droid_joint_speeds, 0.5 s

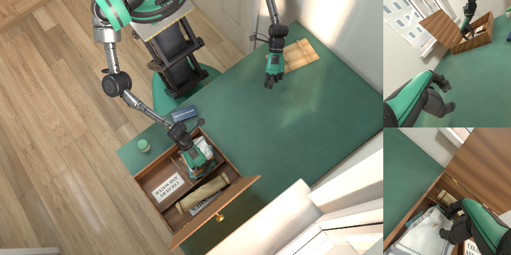R joints 39 30 -35 71 30 -55 21, 623 -255 853, 1 0 -100, 100 1 1, 26, tips 15 26 125, 23 67 126, 6 68 125, -10 41 66, -21 39 59. L joints 28 52 -37 97 76 -39 -27, 526 196 904, 19 -17 -97, -69 68 -25, 30, tips 15 -24 125, 24 -69 125, 6 -69 125, -10 -40 66, -21 -39 60. Torso joints 336. Base. Camera 960 -348 2203, -34 11 -93, 58 81 -12

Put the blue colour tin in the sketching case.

[0.14, -0.05, 0.01, -0.11, 0.04, -0.06, -0.07, 0.69, 0.000, -0.004, 0.000, 0.000, 0.004, 0.000, 0.000, 0.004, 0.000, 0.000, 0.000, 0.000, 0.000, 0.000, 0.000, 0.00, 0.00, 0.00, 0.00, 0.00, 0.00, 0.00, 0.69, 0.000, 0.000, 0.000, 0.000, 0.000, 0.000, 0.000, 0.000, 0.000, 0.000, 0.000, 0.000, 0.000, 0.000, 0.000, 0.000, 0.000, 0.000, 0.000]
